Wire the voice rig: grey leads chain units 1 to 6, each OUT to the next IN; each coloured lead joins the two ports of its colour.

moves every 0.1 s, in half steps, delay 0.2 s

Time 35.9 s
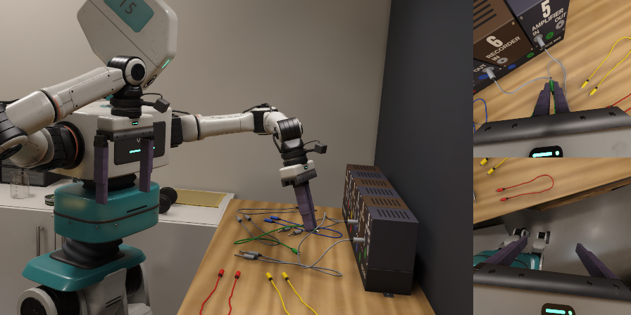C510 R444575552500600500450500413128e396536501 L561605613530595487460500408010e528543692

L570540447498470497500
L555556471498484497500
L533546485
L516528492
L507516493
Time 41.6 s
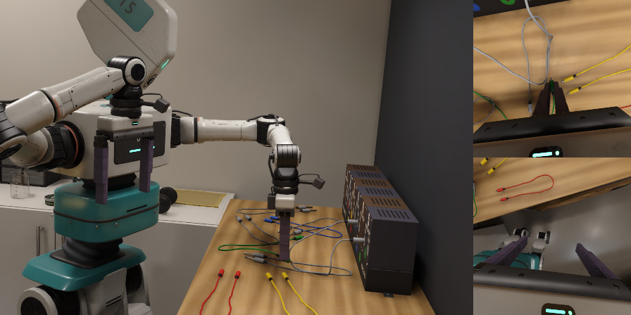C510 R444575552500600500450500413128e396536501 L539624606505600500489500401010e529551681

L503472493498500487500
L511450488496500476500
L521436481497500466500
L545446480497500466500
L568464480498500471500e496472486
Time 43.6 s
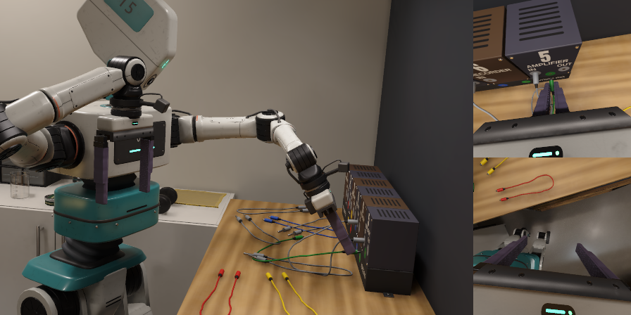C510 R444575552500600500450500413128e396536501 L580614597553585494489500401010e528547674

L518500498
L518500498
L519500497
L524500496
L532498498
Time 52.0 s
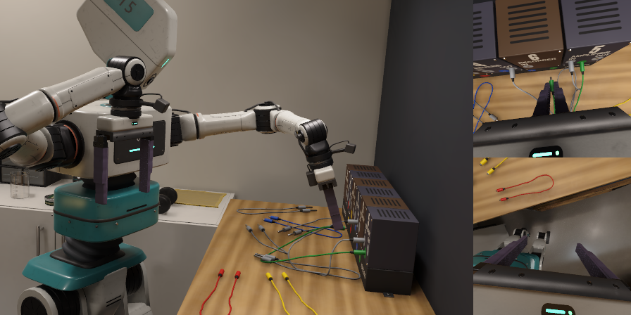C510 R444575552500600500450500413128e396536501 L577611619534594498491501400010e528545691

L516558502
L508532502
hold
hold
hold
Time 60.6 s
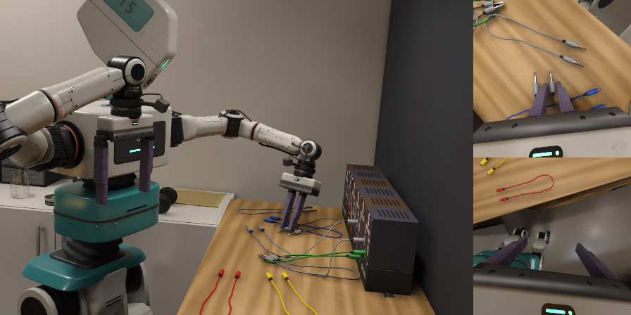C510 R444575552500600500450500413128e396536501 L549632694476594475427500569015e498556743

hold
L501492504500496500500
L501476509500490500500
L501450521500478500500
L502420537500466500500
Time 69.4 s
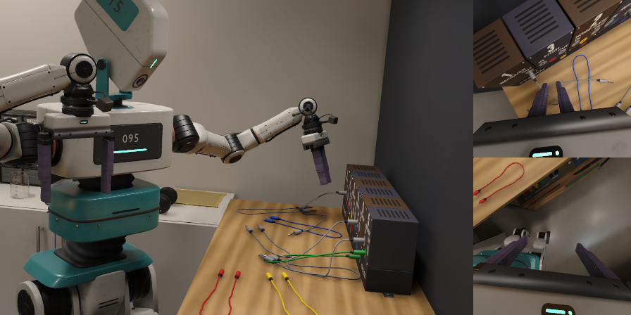C510 R420575546500600500429500430128e361536510 L580600725525595480436501423022e497572736

L457512423503592505500e503450505
L455512424504592502500e509464499
L455512424506592501500
L456514426504592499500
L457516427504590499500
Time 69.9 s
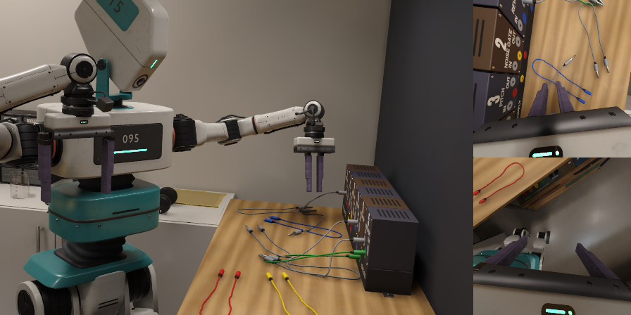C510 R420575546500600500429500430128e361536510 L568603704500597474400501500022e498560737

L463524436504584499500
L469532449503574498500e522502486
L481536472502552499500
L495532489500528500500
L499520498500512500500
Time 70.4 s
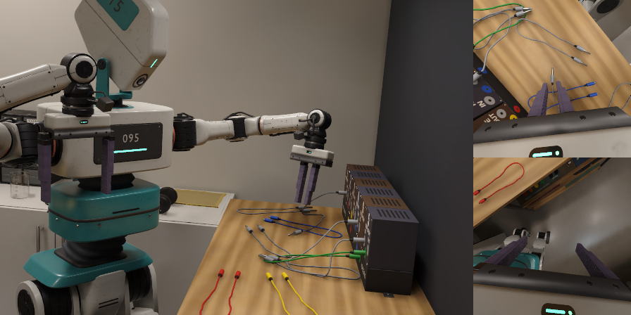C510 R420575546500600500429500430128e361536510 L557610687485598485429500571022e504558734

hold
hold
hold
hold
L500514500499496498500
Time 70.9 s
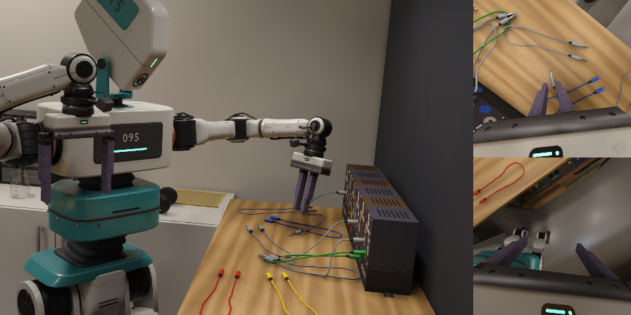C510 R420575546500600500429500430128e361536510 L557614686484598487436499577022e504558733

L499532498499494498500
L497550499500494500500
L497560499500494500500
L498560501500494500500
L500550500
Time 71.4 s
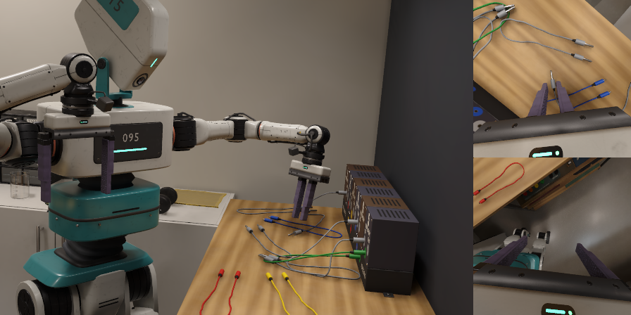C510 R420575546500600500429500430128e361536510 L557624686485598486432500573022e503558735

L500536500
L500522500
hold
L500502500
hold
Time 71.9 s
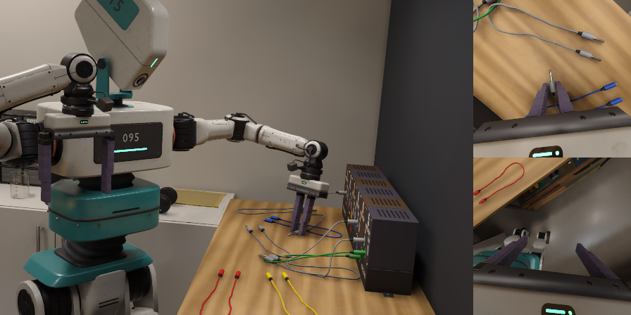C510 R420575546500600500429500430128e361536510 L557632686485598486431500572022e503558734

hold
hold
L500500500500500500478
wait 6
Le499492503
Re500502500 Le502478499
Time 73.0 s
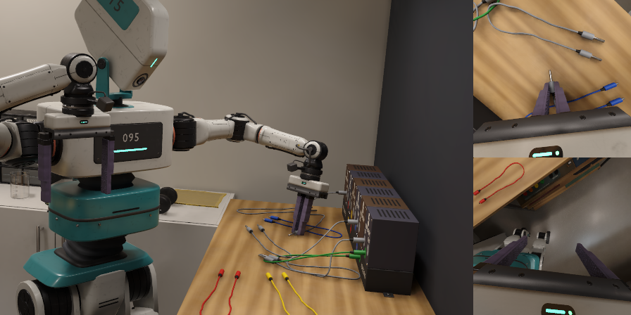C510 R420575546500600500429500430128e361536510 L557632686485598486431500572012e503558734

Le502472496
Le502470496
Le502472496
Le504474495
Le502474496
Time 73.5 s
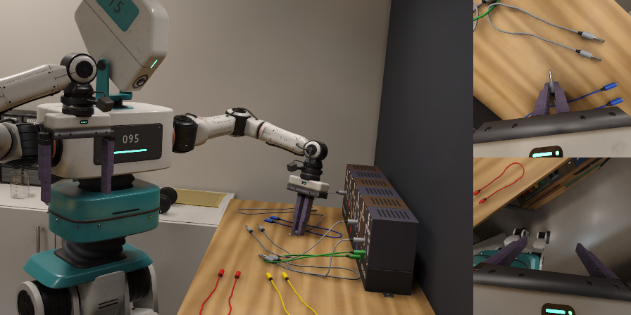C510 R420575546500600500429500430128e361537510 L557632686485598486431500572012e504551734

Le504476495
Le504476495
Le503472493
L500500500e503470491
Le503472491
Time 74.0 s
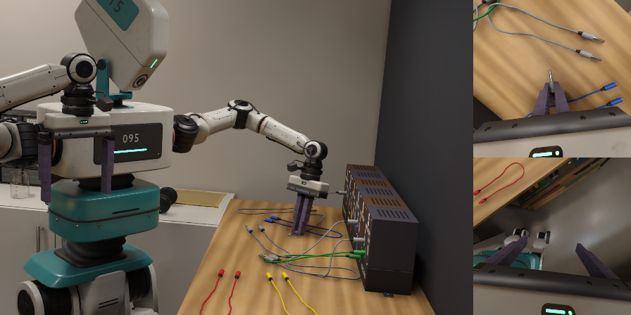C510 R420575546500600500429500430128e361536510 L557632686485598486431500572012e505543732

Le505470490
Le505472490
Le507470486
Le506472487
L501492502498492501500e501474490
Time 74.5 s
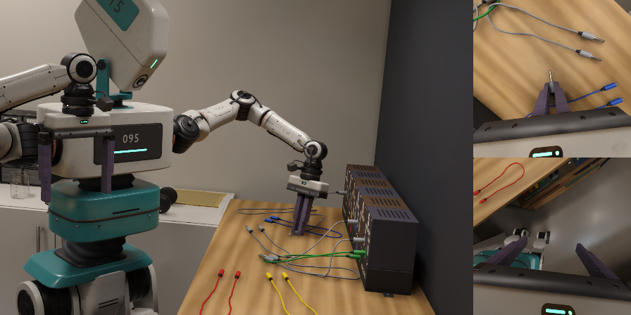C510 R420575546500600500429500430128e361536510 L557632686485598486431500573012e507535729

L503482505498480501500
L509462511500460500500
L513440516500438500500
L516428518500426500500
L518426520500420500500
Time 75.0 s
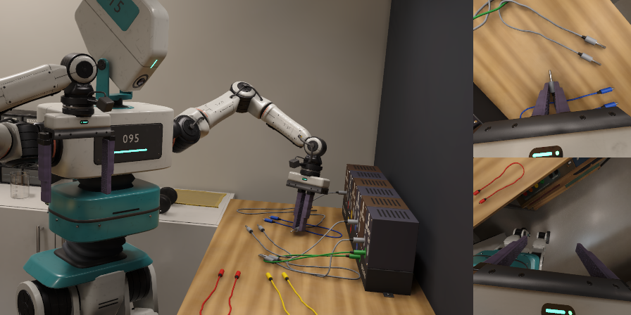C510 R420575546500600500429500430128e361536510 L558626688489598482416500555012e503527728

L522434519500416500500
L525444517500416500500
L530456514498416501500e482462483
L532466513498416501500e490464478
L535474513500416500500e498460468
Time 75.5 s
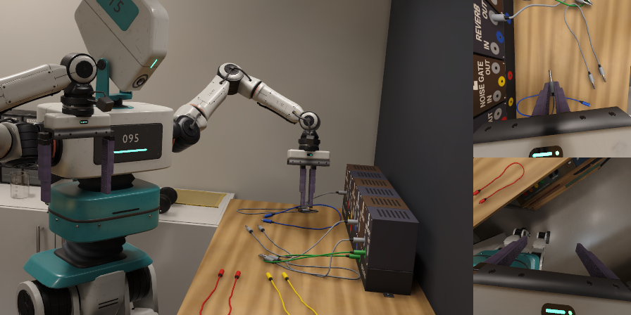C510 R420575546500600500429500430128e361536510 L564608693505598480402501480012e494513725

L536478512500416500500e507458460
L537484509500416500500e516460451
L542490509500416500500e524464446
L544504509500422500500e538472437
L548520507500432500500e557474408
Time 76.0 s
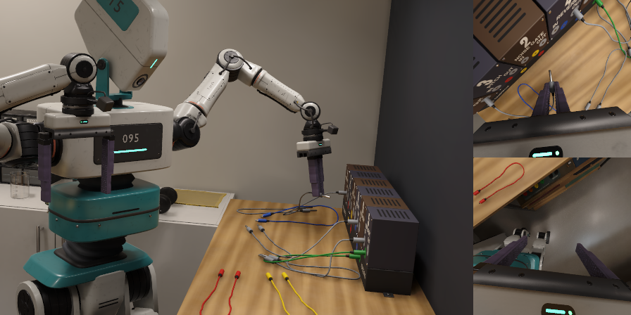C510 R420575546500600500429500430128e361536510 L574602696518598489447500415012e497502713

L541530504500452500500e559484407
L529530500499476498500e542502447
L514522500e521508484
L504510502500500500500e509506499
L500502500e501502502
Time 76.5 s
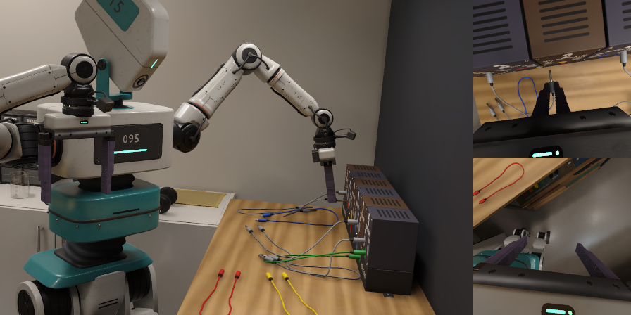C510 R420575546500600500429500430128e361536510 L585608696521598497490499400012e509500696

hold
hold
hold
L502502499
L505504497502500499500
L509504496501500497500
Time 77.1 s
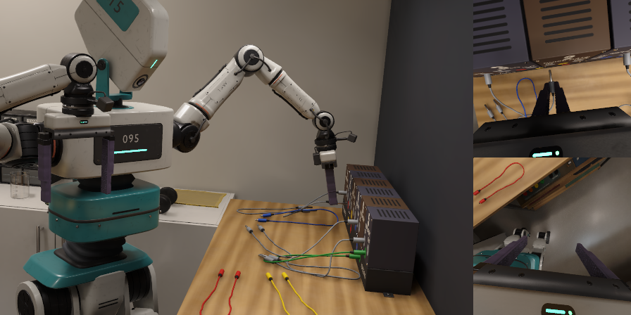C510 R420575546500600500429500430128e361536510 L585609697521598497490500401012e509500696

L512504497
L515502497
L518500498
L522500497
L527500497
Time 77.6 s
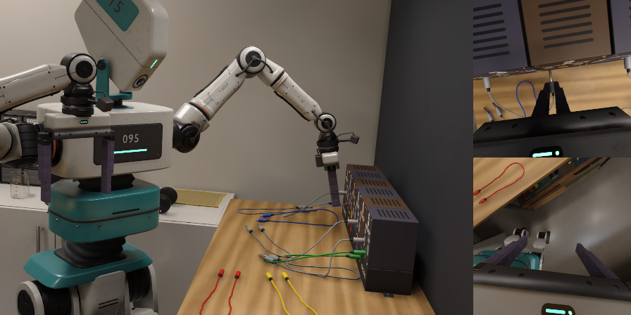C510 R420575546500600500429500430128e361536510 L588610696522598498490500401012e511502695

L531500496
L538500497
L540500495
L546500497
L546500497
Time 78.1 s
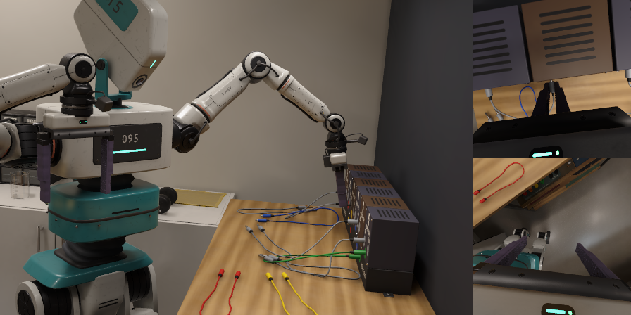C510 R420575546500600500429500430128e361536510 L593610695519598498490500401012e516507694

hold
hold
hold
L512498500
L498500501
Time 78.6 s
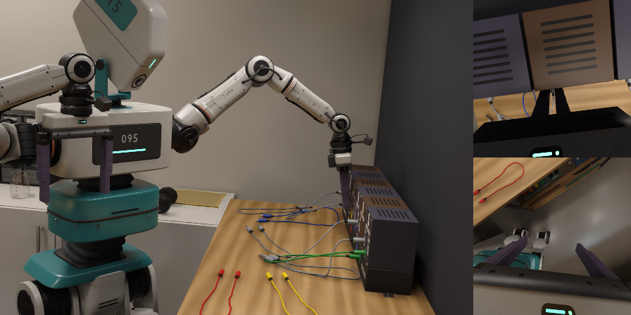C510 R420575546500600500429500430128e361536510 L596610695519598498490500401012e518508694

L496500501
L496498501
hold
hold
L496498501499500498510
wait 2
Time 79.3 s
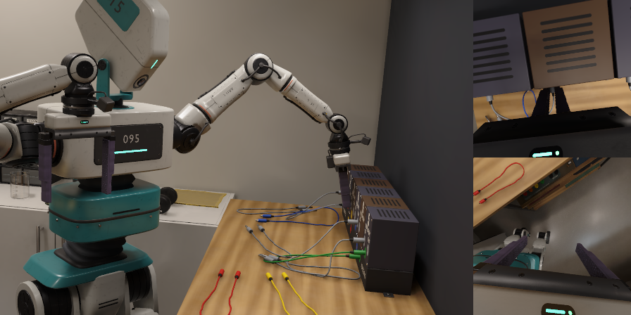C510 R420575546500600500429500430128e361536510 L596610695521598498490500401012e516506694

hold
L494494502
L482482502500502500500
L460468505502516499500
L430458510501538497500
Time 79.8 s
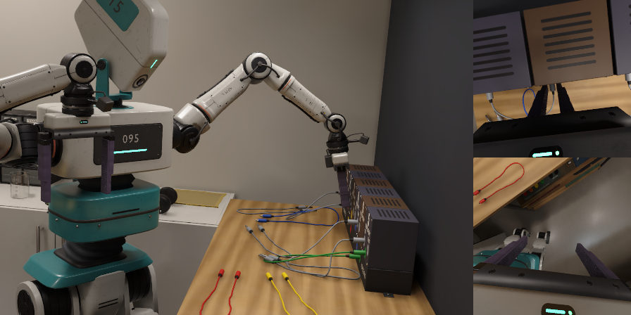C510 R420575546500600500429500430128e361536510 L594609695522598497489500401022e513504695

L418464517499560498500
L422484520499578498500
L434504519499586498500
L440514518497588499500
L443516518497590499500
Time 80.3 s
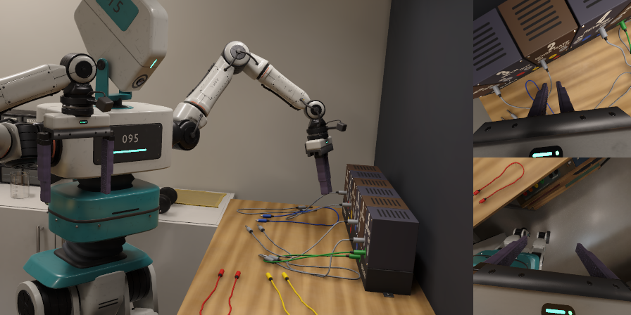C510 R420575546500600500429500430128e361536510 L575601699521597486442501419022e494501713

L445516519497590499500e477552560
L445516519498588501500e486550548
L444516517498588501500
L444514517497590499500
L445514519497590499500
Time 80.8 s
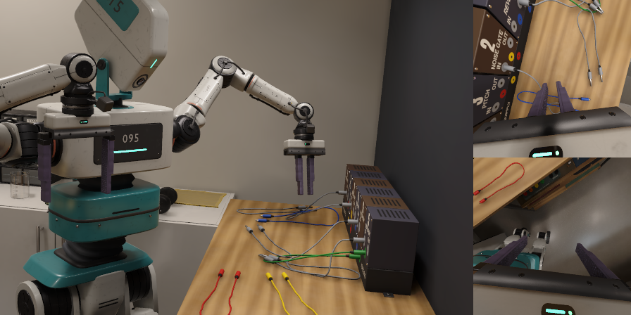C510 R420575546500600500429500430128e361536510 L560605705503596472401500490022e488515729

L445516519497588502500
L445516519498588504500
L444516517498590504500
L444514517498590504500e498514508
L447514518499584503500e494512509
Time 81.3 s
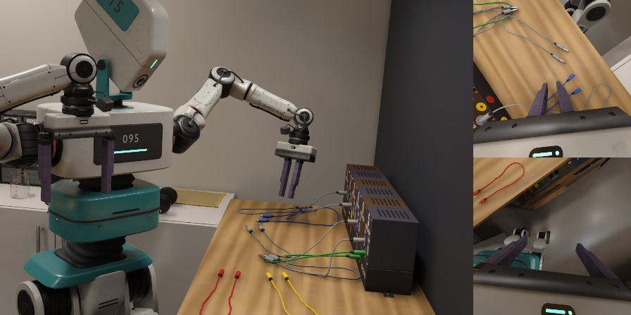C510 R420575546500600500429500430128e361536510 L545610710479595477427500569022e488521732

L450514516499578503500
L461510513498564504500
L473506510499544503500
L486504504500524500500
L496502501500508500500
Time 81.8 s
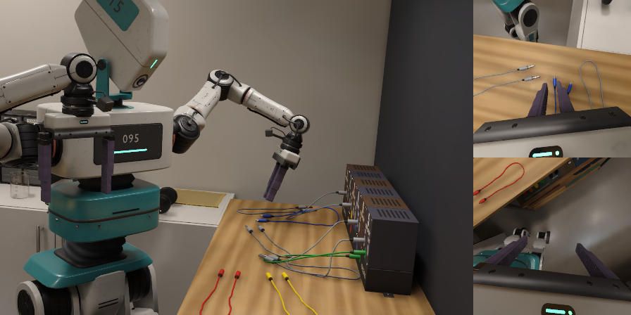C510 R420575546500600500429500430128e361536510 L532613714466594497490500599022e486522734

L500500500
hold
hold
hold
L499514498
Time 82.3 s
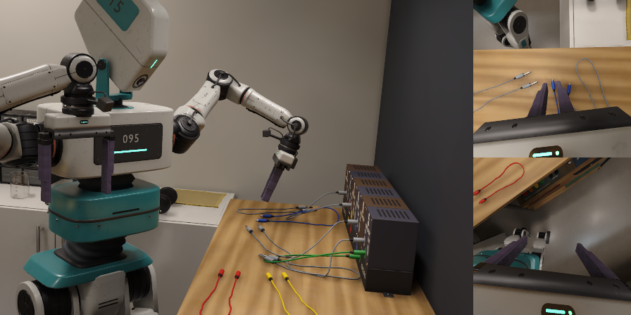C510 R420575546500600500429500430128e361536510 L531613715466594499497500600022e486522734

L499532498500498500500
L498550501
L498560501500498500500
L498558501500498500500
L500550500
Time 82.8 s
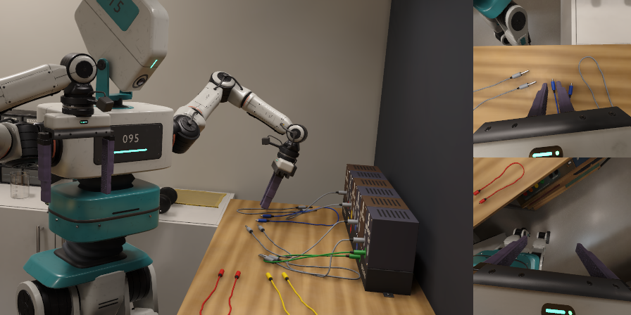C510 R420575546500600500429500430128e361536510 L530623714466594498495500600022e490525734

L500536500
L500522500
hold
L500502500
hold
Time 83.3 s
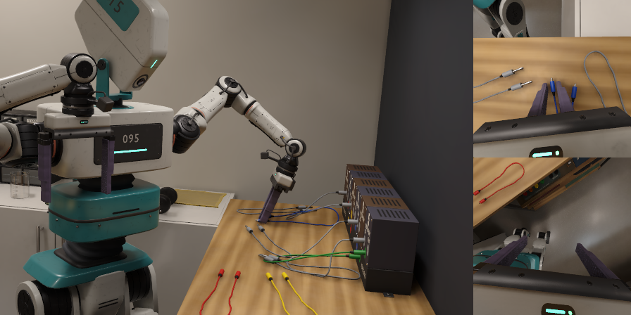C510 R420575546500600500429500430128e361536510 L530632714466594498495500600022e493527734

hold
hold
L500500500500500500477
hold
hold
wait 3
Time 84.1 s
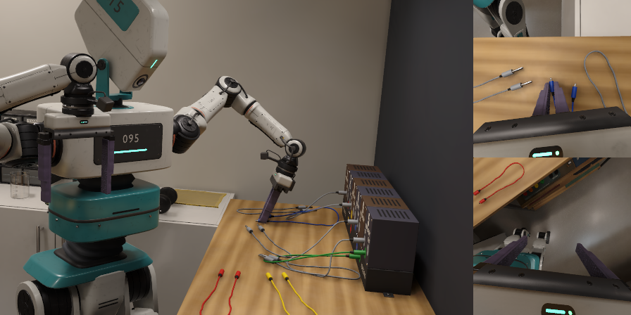C510 R420575546500600500429500430128e361536510 L530632714466594498495500600010e493527734

L503490498500506500500
L507474493500516500500
L515450483500534500500e500500500
L525424472500556500500
L535416463500574500500
L540430455501584502500
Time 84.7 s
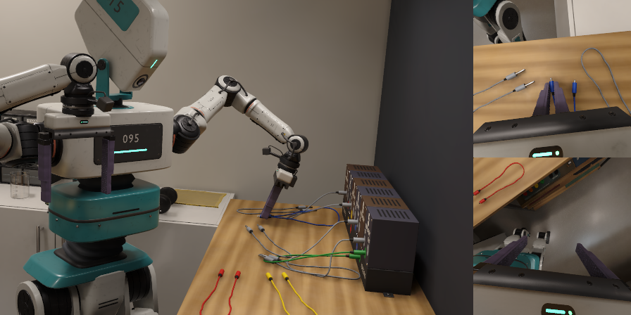C510 R420575546500600500429500430128e361536510 L533624712467594505515500599010e493527733

L544452450499588503500
L547470448498588501500
L548480445500588500500
L547486443500590500500e548544483
L549490444500590500500e544548483
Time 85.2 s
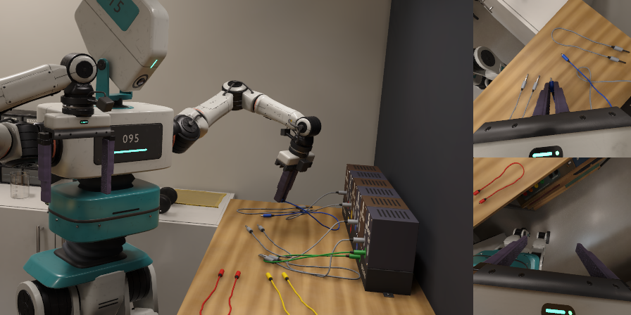C510 R420575546500600500429500430128e361536510 L544609699481594528582500557010e505533729

L549488444500588500500
L547488443500588500500
L548488445498588501500
L548490445498588501500
L548490445500590500500
